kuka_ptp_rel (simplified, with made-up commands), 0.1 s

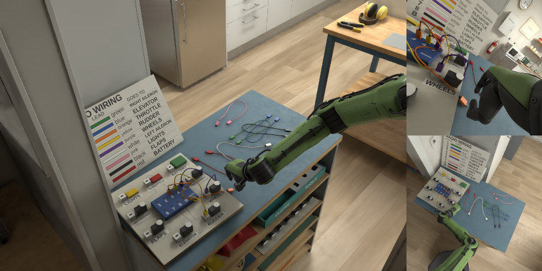R joints -16 46 86 -79 105, 297 -580 913, -1 -15 -99, -9 -98 15, 8, tips 17 30 106, 18 63 108, 7 43 74, -10 40 66. Torso joints 893. Base. Camera 863 137 1941, -40 -64 -66, -83 56 -4

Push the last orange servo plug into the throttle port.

PTP_REL {A1 0.52, A2 -0.31, A3 -0.76, A4 0.49, A5 -0.41}
GRIP(8.4)
